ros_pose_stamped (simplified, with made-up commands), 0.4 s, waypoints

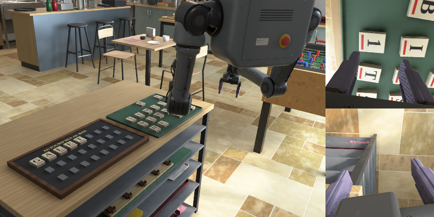R 508 -265 58, 7 0 -100, -67 -74 -5, 94. L 408 113 69, 0 0 -100, 86 52 0, 60. Base. Camera -928 718 688, 85 -33 -41, -34 -94 5
right_pose: {position: {x: 0.5085, y: -0.2650, z: 0.0583}, orientation: {x: -0.932, y: 0.360, z: -0.035, w: 0.011}}
right_gripper: {position: 0.0940}
left_pose: {position: {x: 0.4079, y: 0.1134, z: 0.0688}, orientation: {x: -0.491, y: -0.871, z: -0.001, w: 0.001}}
left_gripper: {position: 0.0604}
base: {forward: 0.0000, left: 0.0000, turn_left: 0.000}

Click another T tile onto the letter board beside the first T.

right_pose: {position: {x: 0.5086, y: -0.2649, z: 0.0584}, orientation: {x: -0.932, y: 0.360, z: -0.034, w: 0.012}}
left_pose: {position: {x: 0.4243, y: 0.0653, z: 0.0563}, orientation: {x: -0.498, y: -0.867, z: 0.001, w: 0.001}}
